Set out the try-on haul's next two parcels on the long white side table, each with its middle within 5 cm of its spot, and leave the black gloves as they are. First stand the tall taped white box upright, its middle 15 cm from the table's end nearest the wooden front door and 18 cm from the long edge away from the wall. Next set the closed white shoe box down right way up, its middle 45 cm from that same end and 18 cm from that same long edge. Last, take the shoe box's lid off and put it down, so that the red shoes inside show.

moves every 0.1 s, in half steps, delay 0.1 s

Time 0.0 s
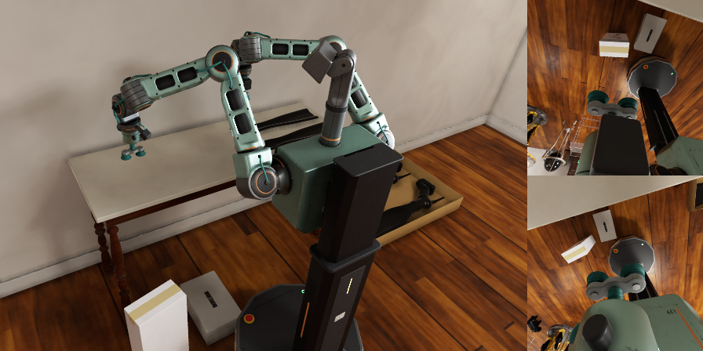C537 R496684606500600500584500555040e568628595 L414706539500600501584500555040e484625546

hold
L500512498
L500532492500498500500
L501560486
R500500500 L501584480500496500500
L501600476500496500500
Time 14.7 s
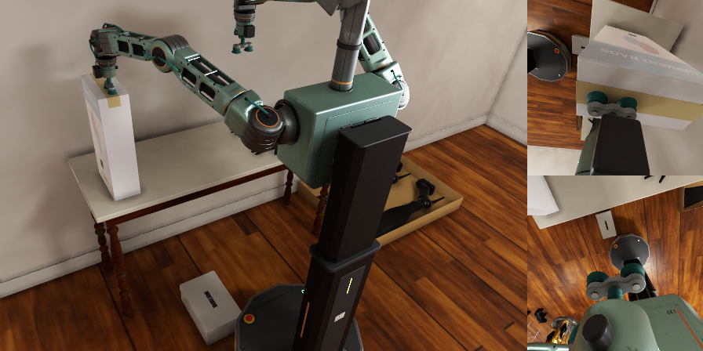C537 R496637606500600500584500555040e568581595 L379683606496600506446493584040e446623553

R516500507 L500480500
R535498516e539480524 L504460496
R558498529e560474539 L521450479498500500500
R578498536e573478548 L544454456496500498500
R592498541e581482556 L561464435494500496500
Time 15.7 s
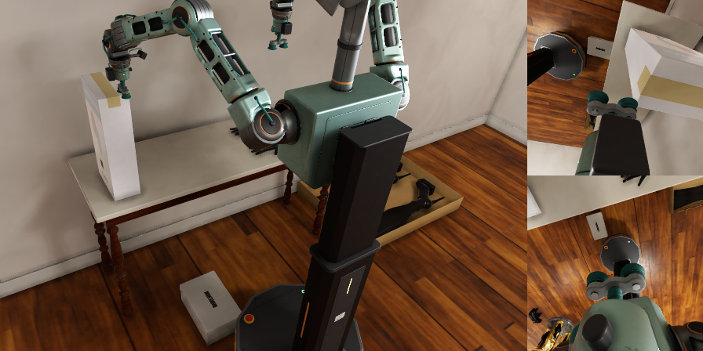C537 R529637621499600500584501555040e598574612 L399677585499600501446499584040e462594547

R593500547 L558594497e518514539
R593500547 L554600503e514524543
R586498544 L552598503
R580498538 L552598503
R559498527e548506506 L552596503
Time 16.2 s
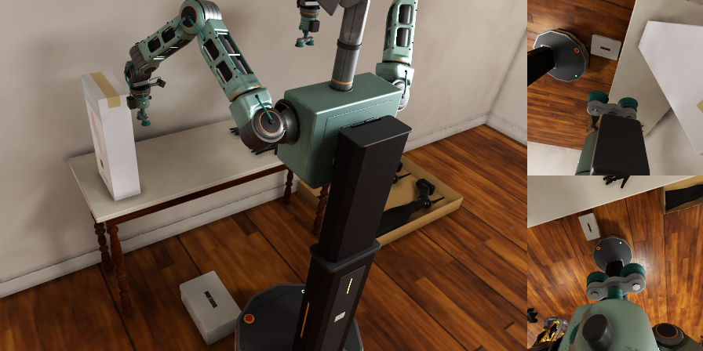C537 R553637632499600499584501555040e621575617 L414702584500600499446501584040e467597556

R541500518 L552600503
R518500509 L550598503
R504500504 L550600503
L550598503
L552598503e502562540
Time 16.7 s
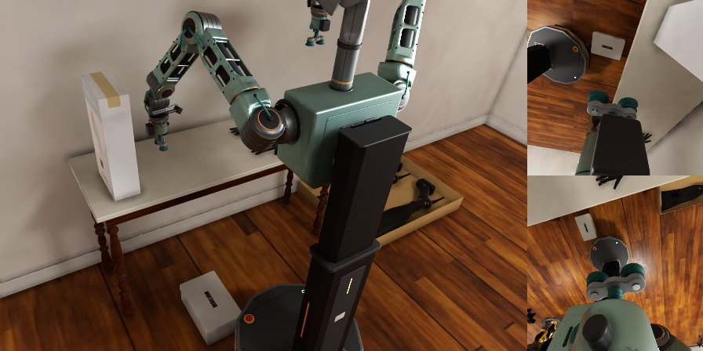C537 R560637635500600499584501555040e629576618 L428728585501600499446501584040e466608565

L552598503e504566540
L554596505e504572538
L552598505
L552598503
L550598501
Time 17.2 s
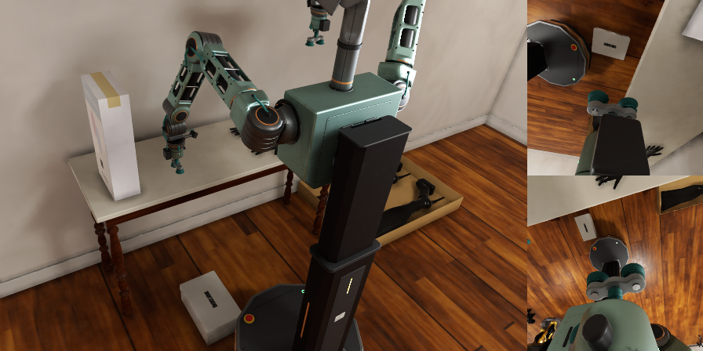C537 R560637635500600499584501555040e629575618 L441753586501600499446501584040e467626575

L552598503
L552596505
L552596503500498502500
L552598503e523592517
L554598503e529592515
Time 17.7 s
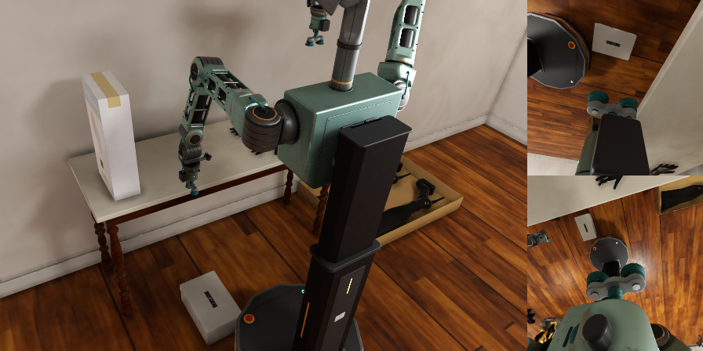C537 R560637635500600500584500555040e629575618 L455779587500600499445501583040e469648581

L552596503
L552598503
L548592504
L542582502
L534564502
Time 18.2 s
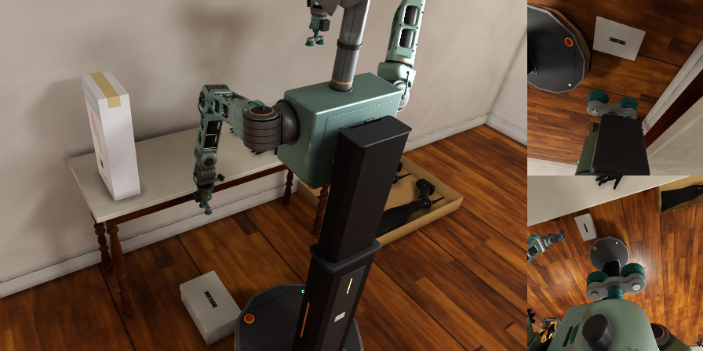C537 R560637635500600499584500555040e629576617 L468804588501600499445501583040e476673582

L526544501
L514522499
L504508500
hold
hold
hold
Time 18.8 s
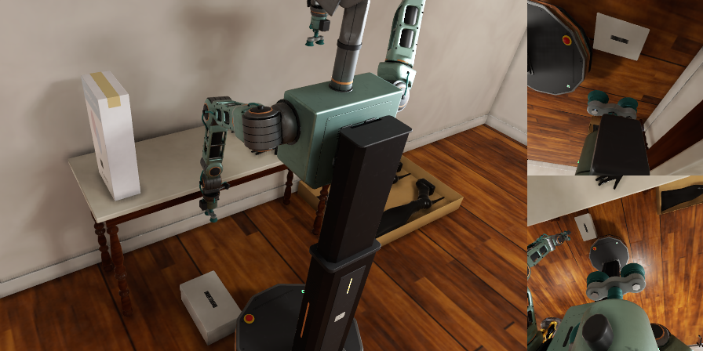C537 R560637635500600499584500555040e629576617 L473813588500600499445501583040e479683580

R502504500 L500504500
R502514500e500514500 L500514500e504514502
R500526500e500526500 L500524500e504526502
R498534500e500536500 L500534500e502534502
R498542500e500540502 L500542500e500542498
R500552500e502548506 L500554498e502554496
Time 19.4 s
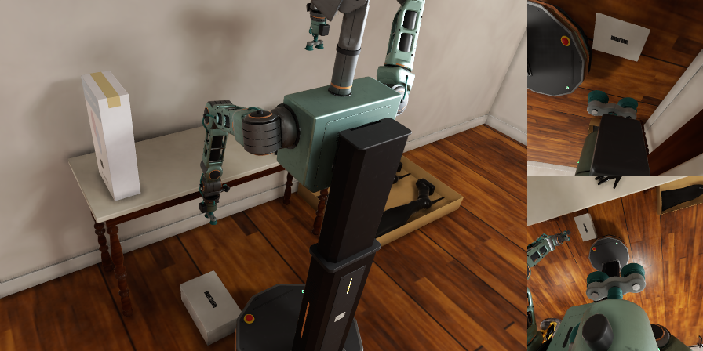C537 R560642635500600500584501555040e629580618 L473817588500600499445501583040e480687580

R500550500e502546504 L500552500e500552496
R500544500e500544502 L500544500e500544500
R500542500e500542500 L500540500e500540502
R500542500e500542500 L500542500e500542500
R500540500e502542498 L500540500e500540500
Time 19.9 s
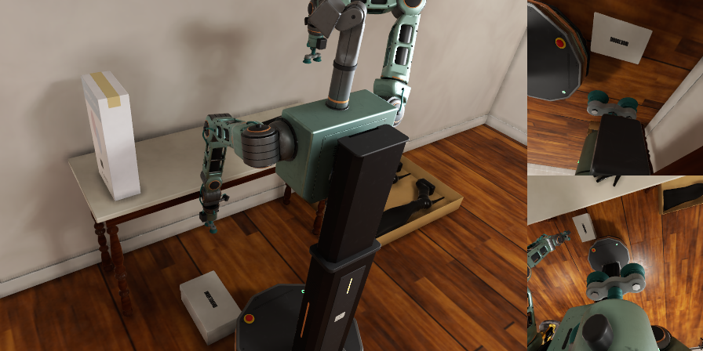C537 R560655635500600499584501555040e629592619 L473830588500600499445501583040e480700580

R500542500e502542500 L500540500e500540500
R502542498e500542500 L500540500e500540500
R502538498e500540498 L500540500e500540500
R500540500e500542500 L500542500e500542500
R500540500e500542500 L500540500e500540500
